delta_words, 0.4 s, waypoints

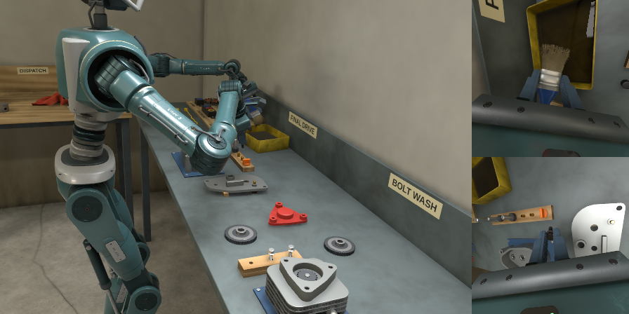R 40 461 1326, 20 87 45, 43 33 -84, 12. L 101 481 1733, 49 87 -3, -87 48 -12, 38. Base. Camera 606, 2 37 93, 100 -5 0

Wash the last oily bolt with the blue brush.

R right 21 down 6 away 117 tipaway 7 tipright 3 close 12 L left 10 up 9 away 5 tipnear 3 tipright 4 close 10
